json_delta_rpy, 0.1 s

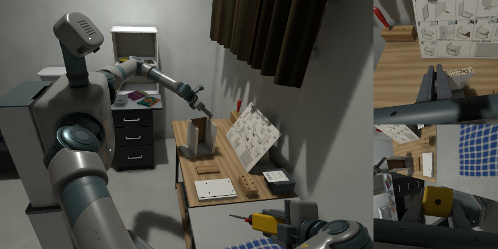R 569 -407 394, 0 72 -69, -15 -69 -71, 42. L 655 502 237, 70 12 -71, 17 -98 0, 6. Base. Camera 272 -763 909, 16 85 -50, 99 -16 4

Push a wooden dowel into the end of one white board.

{"right": {"grip": 0.25}, "left": {"position": {"x": 0.5, "y": -0.5, "z": 0.1}, "rotation": {"roll": -0.2, "pitch": 0.2, "yaw": 0.1}, "grip": 0.13}}
